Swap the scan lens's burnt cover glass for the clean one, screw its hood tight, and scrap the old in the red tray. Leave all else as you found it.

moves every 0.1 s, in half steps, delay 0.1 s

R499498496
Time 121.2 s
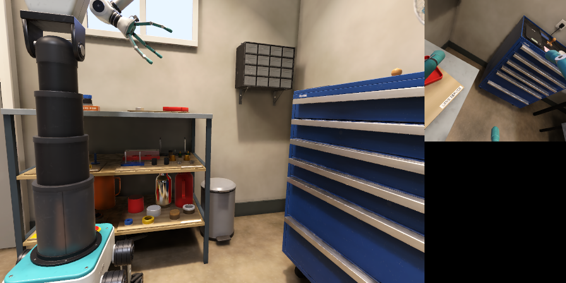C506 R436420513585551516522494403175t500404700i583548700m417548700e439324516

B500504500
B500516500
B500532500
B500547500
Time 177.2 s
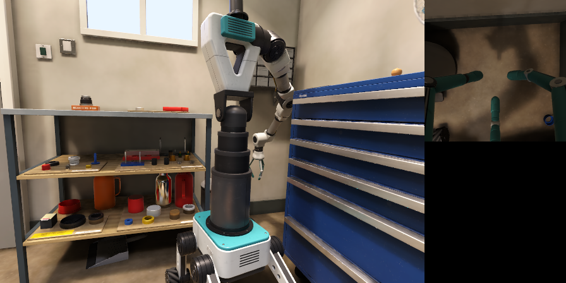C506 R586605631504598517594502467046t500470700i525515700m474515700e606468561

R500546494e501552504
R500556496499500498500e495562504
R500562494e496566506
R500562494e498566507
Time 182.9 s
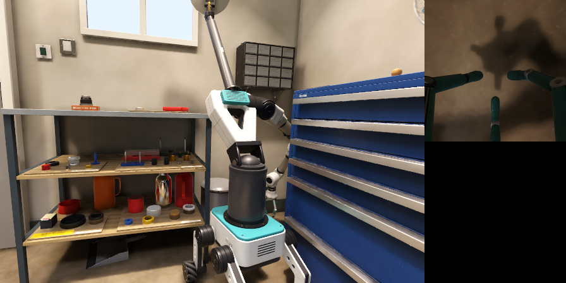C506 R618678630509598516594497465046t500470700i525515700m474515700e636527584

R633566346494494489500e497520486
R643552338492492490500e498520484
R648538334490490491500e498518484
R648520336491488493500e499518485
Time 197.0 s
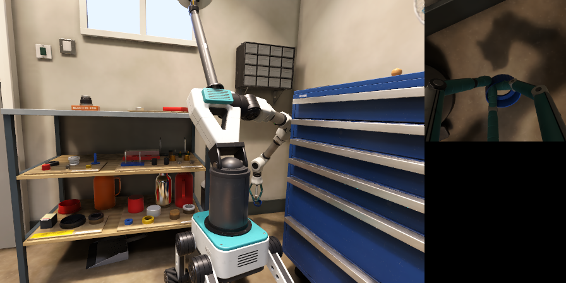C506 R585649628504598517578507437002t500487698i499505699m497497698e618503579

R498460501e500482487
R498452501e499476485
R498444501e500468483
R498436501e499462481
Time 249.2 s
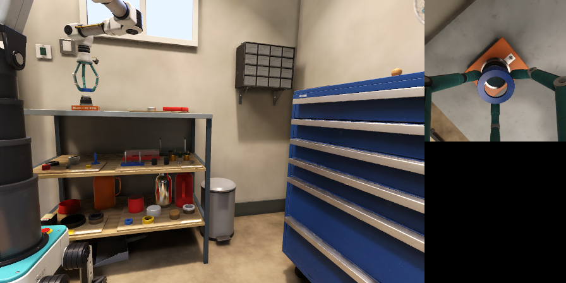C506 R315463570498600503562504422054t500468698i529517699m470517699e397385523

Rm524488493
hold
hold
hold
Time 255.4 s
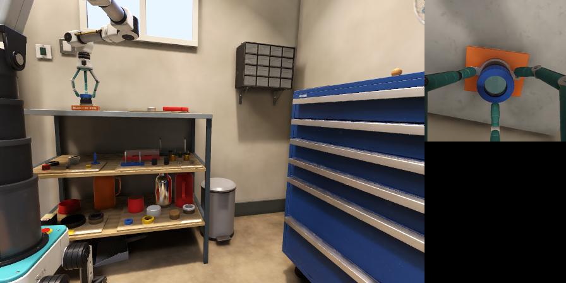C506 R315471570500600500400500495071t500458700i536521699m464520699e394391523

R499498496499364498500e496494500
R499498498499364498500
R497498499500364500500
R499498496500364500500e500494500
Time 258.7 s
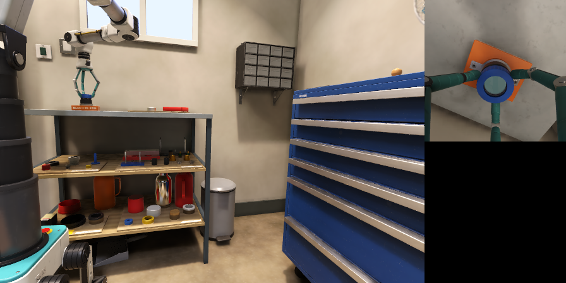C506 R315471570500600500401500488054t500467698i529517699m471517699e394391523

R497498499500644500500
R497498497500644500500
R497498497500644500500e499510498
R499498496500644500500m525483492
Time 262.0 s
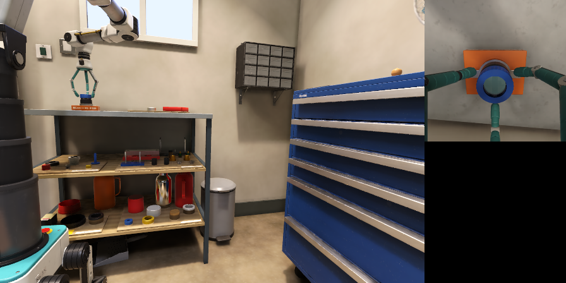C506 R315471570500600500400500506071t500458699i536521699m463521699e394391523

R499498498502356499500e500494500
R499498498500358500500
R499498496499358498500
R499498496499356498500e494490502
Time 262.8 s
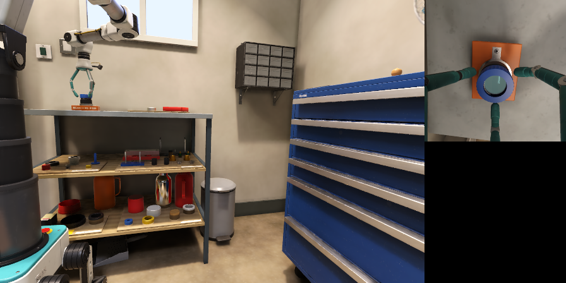C506 R315471570500600500500500400071t500458699i536521699m463521699e394389523

R499498496500380500500
R499498496500406500500
R499498496500442500500
hold
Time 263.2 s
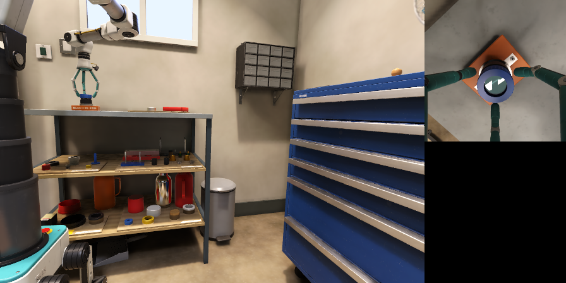C506 R315471570500600500565500424071t500458699i536521699m463521699e394388523

hold
hold
hold
R499498498502504499500t500503500i498499500m502499500
R499498498502508499500t500508500i493496500m507496500
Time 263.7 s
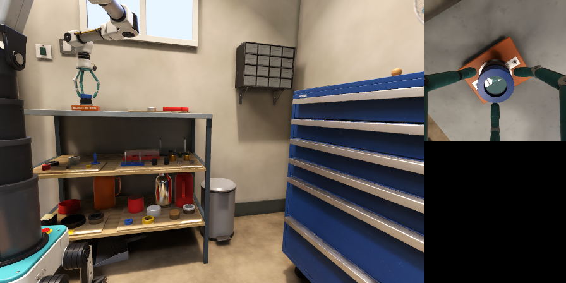C506 R315471570500600500574500433071t500458699i536521699m463521699e394388523

R499498498500510500500t500511500i490495500m510494500
R499498496500518500500t500505499i494496499m507496499
R499498496500554500500t500511497i485491496m515492496
R499498496500594500500t500519495i475486493m524486493
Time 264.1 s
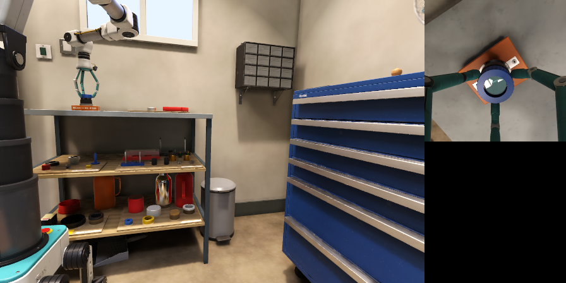C506 R315471570500600500570500429057t500466700i531517699m469518700e394388523

R499496498500626500500t500521495i473486493m525485493e498502501
R499496498500638500500i473486492m523485493
R499496498500642500500
R499496496500644500500i475486492
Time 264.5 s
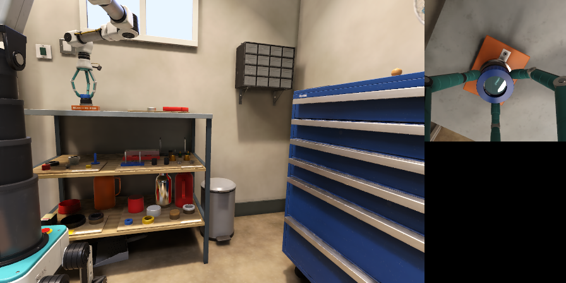C506 R315471570500600500518500402054t500467699i529517699m471517699e394389523

R499496496502644499500e501510497
R497496497502644499500
R497496497502644499500e499504498
R497498499500644500500
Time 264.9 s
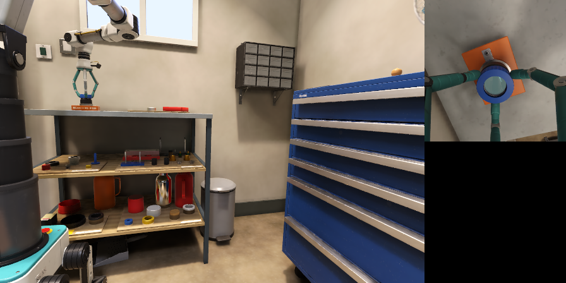C506 R315471570500600500441500419054t500467699i529517699m471517699e394390523

R499496498500644500500
R499496498500644500500e498504501
R499496498500644500500
R499496498500644500500
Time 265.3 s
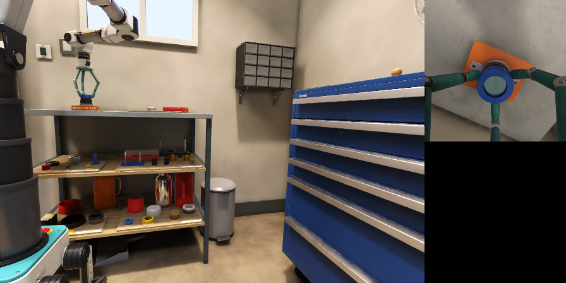C506 R315471570500600500401500488054t500467699i529517699m471517699e394392523

R499496498500644500500m523484492
R499496498502644499500e499510498
R499496498502644499500
R499496496502644499500
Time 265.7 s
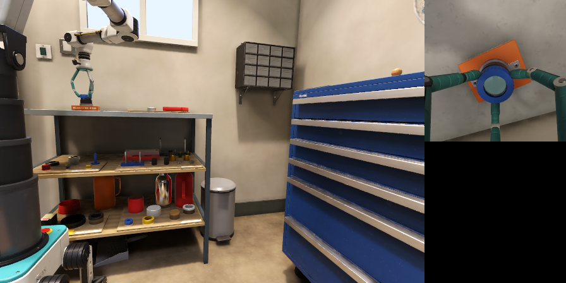C506 R315472570500600500423500564054t500467699i529517699m471517699e394393523

R499498498500644500500e499510498
R499498498500644500500
R499496498500644500500
R499496496500640500500e499512498
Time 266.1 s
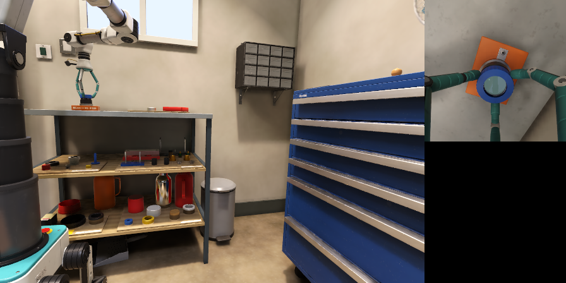C506 R315472570500600500494500600054t500467699i529517699m471517699e394395522

R499496496500620500500
R499496496500594500500
R499496496502558499500
R499496496502530499500
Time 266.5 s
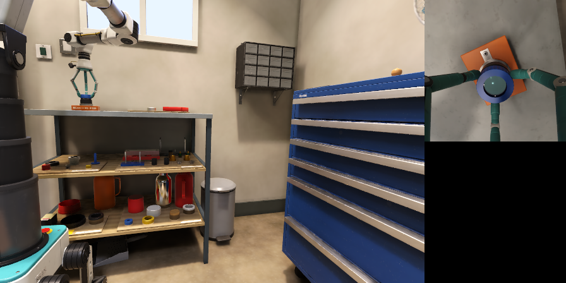C506 R315472570500600500561500580054t500467699i529517699m471517699e394397522

hold
hold
hold
hold
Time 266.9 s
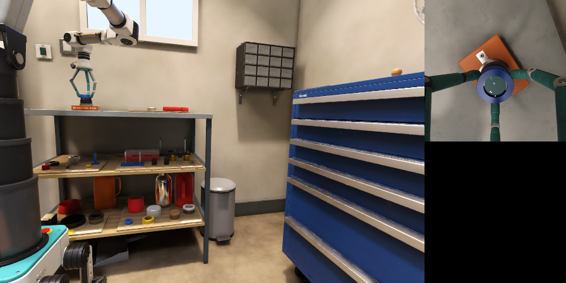C506 R315472570500600500570500571054t500467699i529517699m471517699e394397522

R499496498500496500500t500510498i487492497m512492497
R499496498500492500500t500499500i500500501m500500501
R499496498500490500500i501500500m499501500
R499496496500482500500t500499500i501501500m499501500
R499498498500446500500t500499500i501501499m499501499e499490503
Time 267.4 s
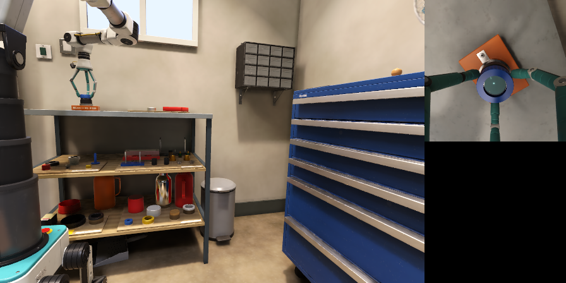C506 R315471570500600500568500574058t500465699i531518699m469518699e394397522

R499498498500406500500t500498500i502501500m498501500
R499498498500374500500t500494500i505502500m496503500
R499498496499362498500
R497498497500356500500m497502500e497486503
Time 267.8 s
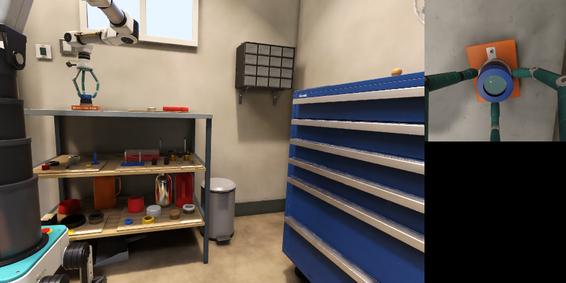C506 R315471570500600500523500597066t500460699i534520699m466520699e394395522

R497498497500356500500i501501500
R497498499500356500500
R499498496500356500500
R499498496500356500500t500500501e500492500
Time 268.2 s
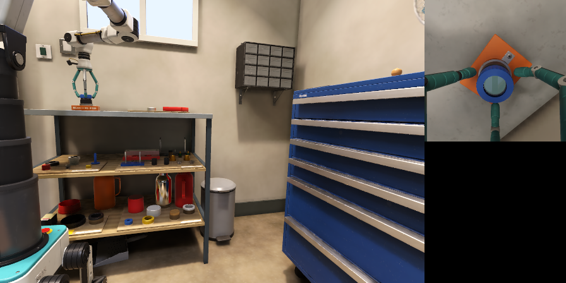C506 R315471570500600500445500583070t500458699i536521699m464521699e394393523

R499498496500356500500
R499498498502356499500
R499498498502356499500e497488503
R497498499502356499500
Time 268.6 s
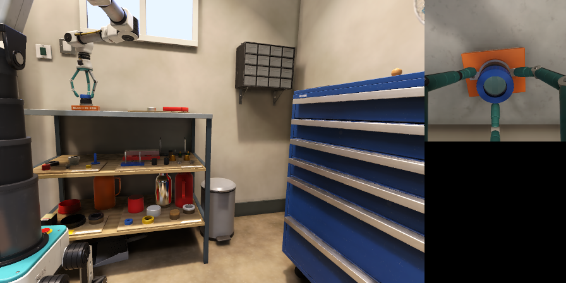C506 R315472570499600500401499516070t500458700i536521699m464521699e394392523

R499496498501356497500
R499496496499356498500
R499498496499356498500e497496499
R499498496500356500500
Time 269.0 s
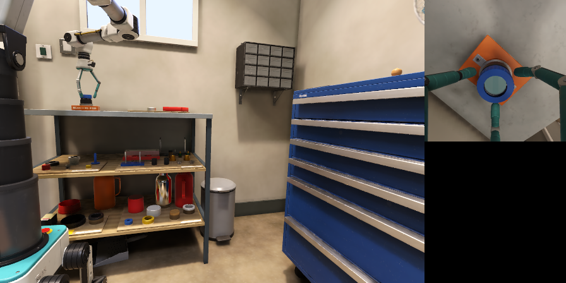C506 R315471570500600500421500439070t500458700i536521699m464521699e394391523

R499498498500356500500e500490500
R499498498500356500500
R497498499500356500500
R497496497500356500500
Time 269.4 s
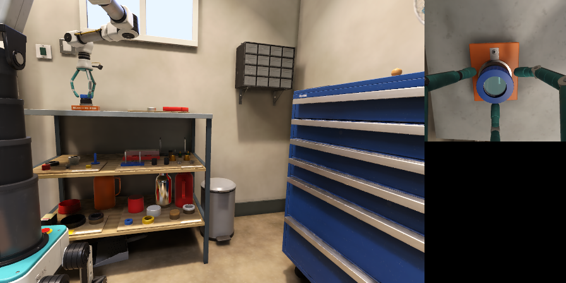C506 R315472570500600500490500400070t500458700i536521699m464521699e394389523

R499496496500360500500e500494500
R499496496502380499500
R499498498502406499500
R499500498500442500500
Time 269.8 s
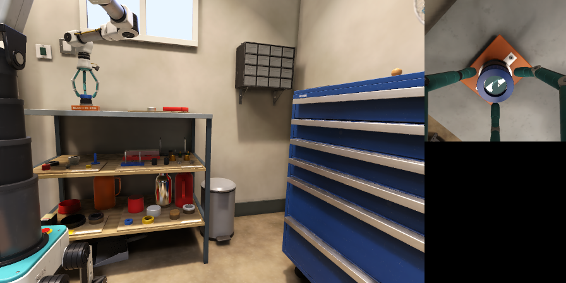C506 R315471570500600500561500421070t500458700i536521699m464521699e394389523

R499498498500470500500
hold
hold
hold
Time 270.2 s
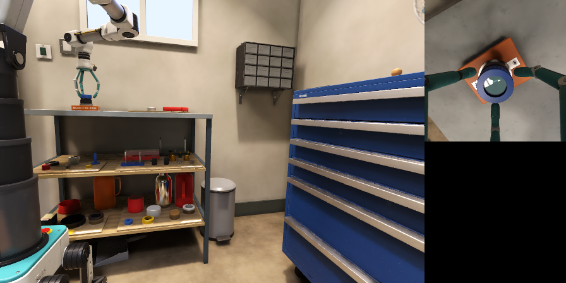C506 R315471570500600500575500434070t500458700i536521699m464521699e394389523

hold
R499498498500504500500t500506500i496497501m504497501
R499498498500508500500t500512500i491495501m509495501
R499498496500512500500t500504499i496498499m504498499
R499498496500520500500t500510498i487493497m513493497
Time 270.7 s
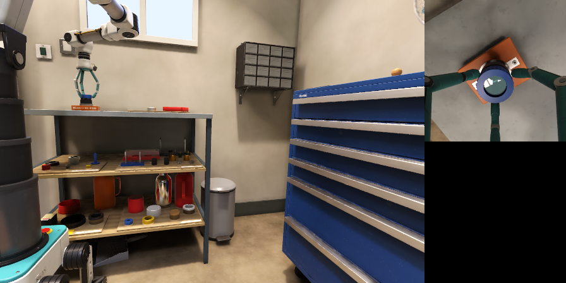C506 R315471570500600500573500432058t500465700i531518700m469518700e394389523

R499498496500552500500t500517495i478488493m522487493
R499498498500592500500t500522494i473485492m525484492e498500501
R499498498500622500500m524484493
R499496498500636500500
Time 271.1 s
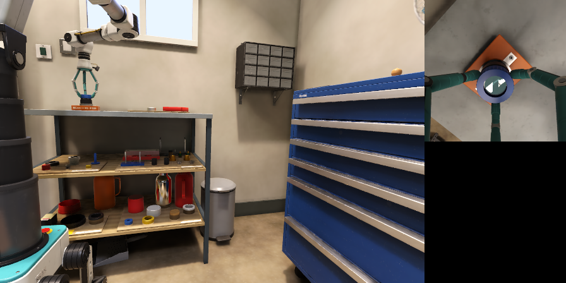C506 R315472570500600500547500412054t500467698i529517699m471518699e394389523

R499496496500640500500
R499496496500642500500i475484493e496504501
R497496497500642500500
R497496497502640499500
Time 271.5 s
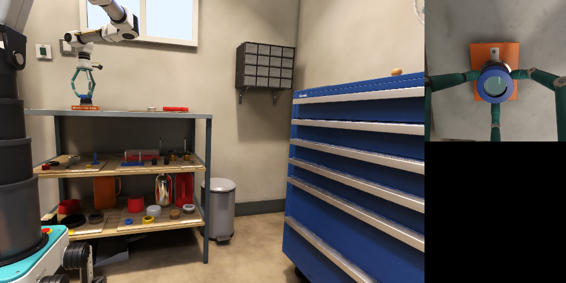C506 R315472570500600500471500404054t500467698i529517699m471517699e394390523

R497498497502640499500
R499498496500640500500e498504501
R499498498500642500500
R499498498500642500500t500520495m523483492
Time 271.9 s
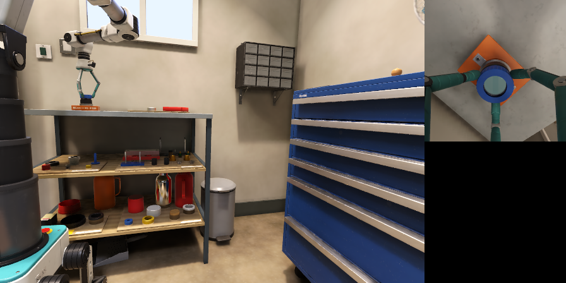C506 R315472570500600500411500454054t500467698i529517699m471517699e394391523

R499496498500642500500
R499498498500640500500
R499498498500640500500e499508498
R499498498500640500500
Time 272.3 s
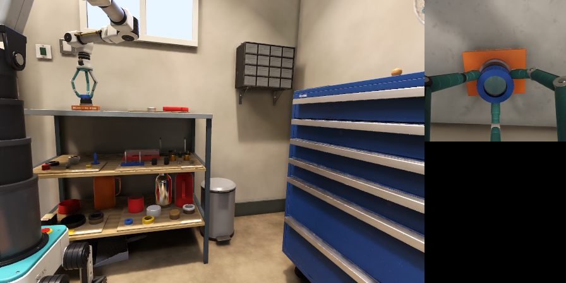C506 R315472570500600500405500532054t500467698i529517699m471517699e394392523

R499496496502642499500
R499498496500642500500
R499498496500642500500m523482493e497512499
R499498498500640500500
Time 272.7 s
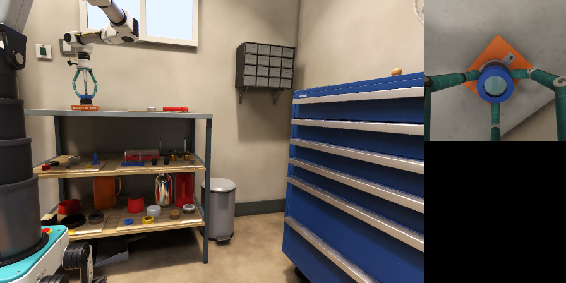C506 R315472570500600500457500590054t500467698i529517699m471517699e394394522

R499496498500640500500e498504501
R499498498500636500500
R499496498500618500500
R499496496500594500500
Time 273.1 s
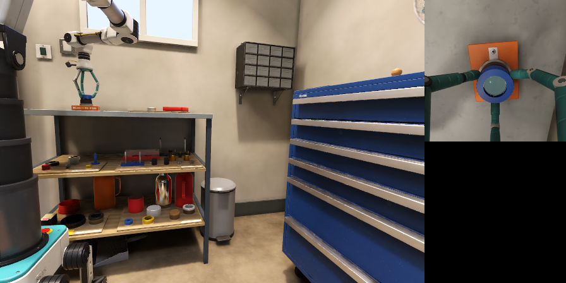C506 R315472570500600500533500594054t500466698i529517699m471517699e394395522

R499496496500574500500
R497498497500566500500
R497498497500564500500i474486492m521481493
R497496497500562500500e497502499
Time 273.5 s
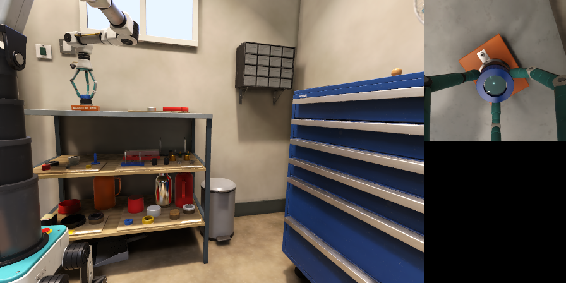C506 R315472570500600500570500571054t500466698i530515699m473518699e394397522

R497496499500550500500t500520496i473487492m520479493
R497496499500538500500
R497498499500528500500i471491492m518476493
R499498498500498500500i470493492m516474492
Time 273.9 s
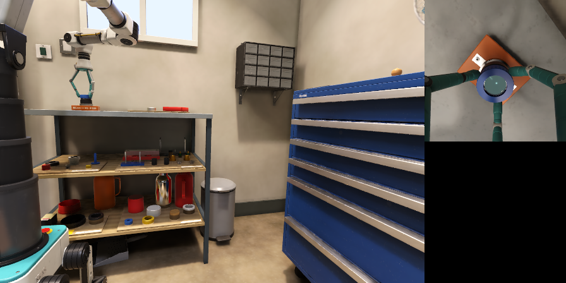C506 R315472570500600500587500550054t500466699i532512699m475521699e394397522

R499498496t500521495i470495492m516472492
Ri471497493m516470492
hold
hold
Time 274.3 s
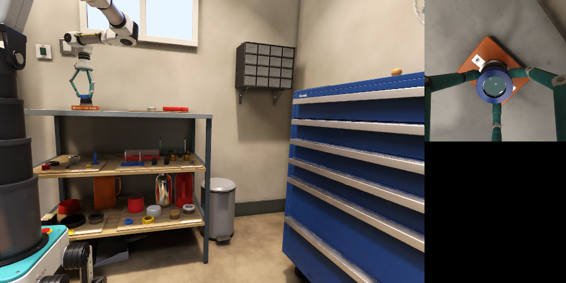C506 R315472570500600500585500553054t500466699i529513699m472520699e394397522

R499496496500500500500m518470491
hold
Ri472496493
hold
Rt500520496i476494494m520473492
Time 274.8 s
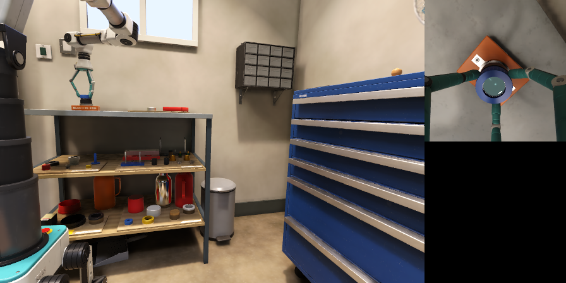C506 R315472570500600500584500554054t500466699i528514699m471519699e394397522

R500498494500500500500t500509498i488498497m510488497
R500498494500498500500t500499500i500499500m500500501
R502498493500496500500i501500500m499500500
Rt500499500i501500500m498500500
R500486494500502500500t500498500i501501500m498500500
R499466496500506500500t500497500i501501500m497501500
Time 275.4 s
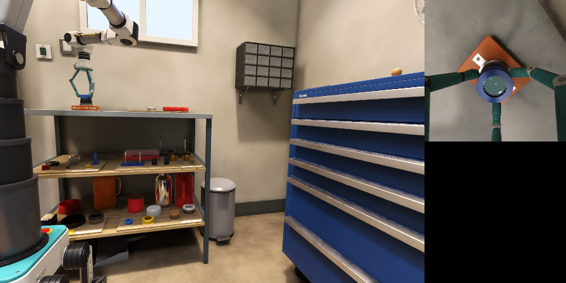C506 R315472570500600500583500555059t500464699i532515699m470520700e394397522

R506450493507506502500t500491500i508507500m492504500
R519444489515504507500t500486501i514511500m488506500
R542454480528500511500t500489501i511509500m490504500
R565464474535498515500i505504500m494502500
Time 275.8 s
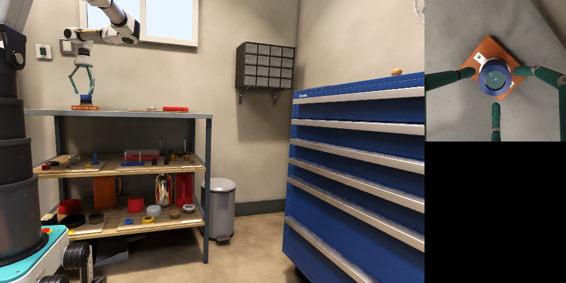C506 R316466569499600503585499553078t500454699i540522699m462524700e397395522

R587476465542496514500
R604486457543494514500e664512441
R614492451540494509500e662510429
R622498450534492505500e652506420
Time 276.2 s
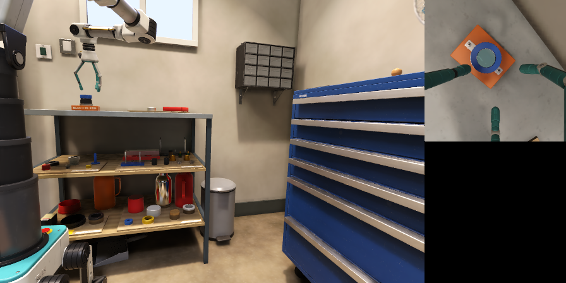C506 R328461566491596525584494554090t500449700i545526699m456526700e421397516

R625502451525494497500e632502419
R626506455514494493500
R626510455506496487500
R627512457501496485500
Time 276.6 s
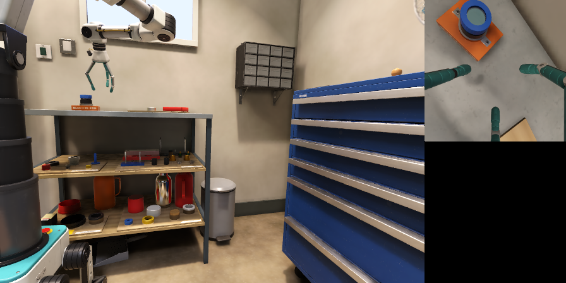C506 R349461560489591540582486555090t500449700i545526699m456526700e443397503

R627518457500496483500
R628520459498496484500
R628522459498496484500e584476405
R628524459498496484500e577472403
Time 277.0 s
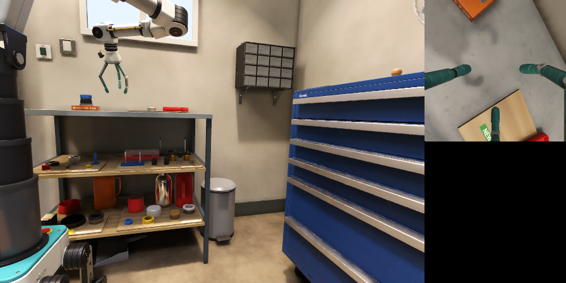C506 R370464553495591541579478557090t500449700i545526699m456526700e458396489

R626526460493496486500
R627528462486494486500
R623532465474494488500
R619534469465494492500
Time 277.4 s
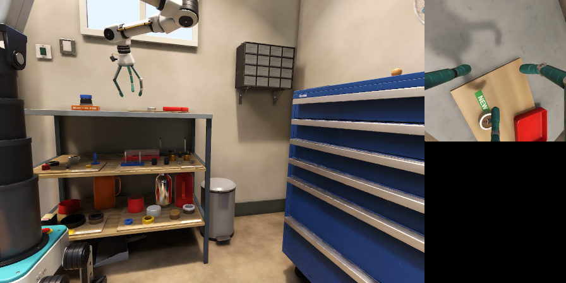C506 R392468546502593538576474560090t500449700i545526699m456526700e469391474

R606536476458496496500
R593536480458496501500
R571536484461496504500
R553536487467496504500
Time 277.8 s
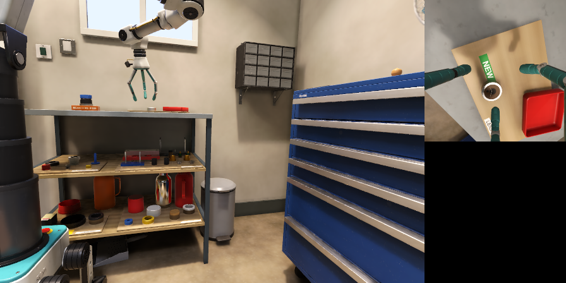C506 R411475540503598518573485567090t500449700i545526699m456526700e474388465

R531532493476498505500
R516528496484498504500
R506520498
R501510497496500500500
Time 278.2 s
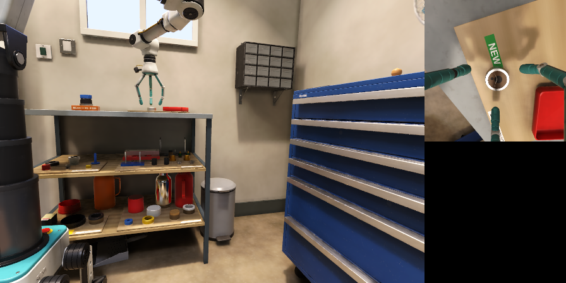C506 R418481538500600502572499569090t500449700i545526699m456526700e473388466

hold
hold
hold
hold
